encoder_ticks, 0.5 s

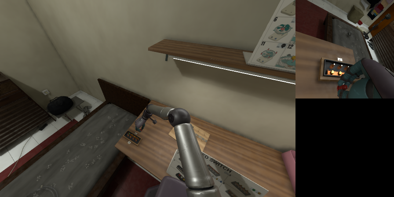R joints -39 76 18 55 19 63 -118, 362 488 83, 0 -1 -100, -89 46 0, 5, tips 14 36 125, 23 55 125, 6 56 126, -10 41 59, -22 40 54. Torso joints 805. Base. Camera 13 200 895, 62 38 -69, 52 -85 0
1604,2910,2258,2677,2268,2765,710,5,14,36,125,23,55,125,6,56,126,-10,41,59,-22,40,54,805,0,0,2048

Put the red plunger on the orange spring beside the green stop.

1470,2979,2276,2545,2256,2775,792,0,14,44,123,24,52,124,6,51,124,-10,42,58,-21,40,53,805,0,0,2048
